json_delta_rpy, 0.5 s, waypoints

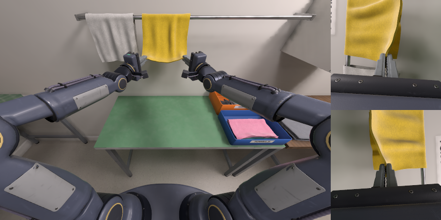R 623 -98 416, 92 39 4, -4 0 100, 3. L 624 106 413, 92 -38 4, 4 0 -100, 3. Base. Head 0 45. Camera 54 0 623, 71 0 -71, 0 -100 0

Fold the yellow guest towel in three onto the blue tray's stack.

{"right": {"position": {"x": -65.8, "y": -1.2, "z": 39.8}, "rotation": {"roll": -0.4, "pitch": 15.8, "yaw": -0.2}, "grip": 0.00}, "left": {"position": {"x": -66.6, "y": 0.8, "z": 40.3}, "rotation": {"roll": -0.3, "pitch": 15.7, "yaw": -0.1}, "grip": 0.00}, "base": {"forward": 0.0, "left": 0.2, "turn_left": 0.0}}
